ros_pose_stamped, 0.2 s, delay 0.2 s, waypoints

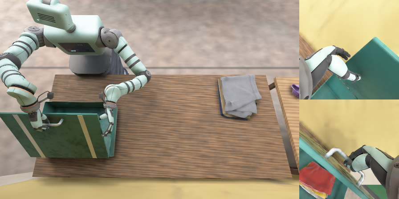R 647 7 400, 0 0 -100, 100 0 0, 0, tips 12 39 102, 18 43 104, 5 41 103. L 656 219 334, 70 -71 -7, -70 -71 8, 63, tips 13 -2 105, 18 -77 105, 3 -78 105. Base. Camera 778 481 1135, -33 -1 -94, -1 100 -1
right_pose: {position: {x: 0.6468, y: 0.0075, z: 0.4001}, orientation: {x: -0.705, y: -0.709, z: -0.001, w: 0.000}}
right_gripper: {position: 0.0000}
right_thumb: {thumb_x: 0.0125, thumb_y: 0.0395, thumb_z: 0.1021}
right_index: {index_x: 0.0181, index_y: 0.0431, index_z: 0.1043}
right_middle: {middle_x: 0.0049, middle_y: 0.0413, middle_z: 0.1031}
left_pose: {position: {x: 0.6563, y: 0.2188, z: 0.3340}, orientation: {x: 0.686, y: -0.253, z: 0.619, w: 0.287}}
left_gripper: {position: 0.0632}
left_thumb: {thumb_x: 0.0133, thumb_y: -0.0016, thumb_z: 0.1047}
left_index: {index_x: 0.0178, index_y: -0.0772, index_z: 0.1052}
left_middle: {middle_x: 0.0033, middle_y: -0.0776, middle_z: 0.1055}
base: {forward: 0.0000, left: 0.0000, turn_left: 0.000}

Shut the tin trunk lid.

right_pose: {position: {x: 0.6474, y: 0.0081, z: 0.4009}, orientation: {x: -0.704, y: -0.710, z: 0.002, w: 0.001}}
right_thumb: {thumb_x: 0.0176, thumb_y: 0.0652, thumb_z: 0.0860}
right_index: {index_x: 0.0158, index_y: 0.0243, index_z: 0.0937}
right_middle: {middle_x: 0.0043, middle_y: 0.0356, middle_z: 0.0993}
left_pose: {position: {x: 0.6486, y: 0.2413, z: 0.3352}, orientation: {x: 0.685, y: -0.254, z: 0.620, w: 0.287}}
left_gripper: {position: 0.0634}
left_thumb: {thumb_x: 0.0131, thumb_y: -0.0015, thumb_z: 0.1047}
left_index: {index_x: 0.0175, index_y: -0.0768, index_z: 0.1057}
left_middle: {middle_x: 0.0033, middle_y: -0.0778, middle_z: 0.1055}
base: {forward: 0.0001, left: -0.0002, turn_left: 0.000}
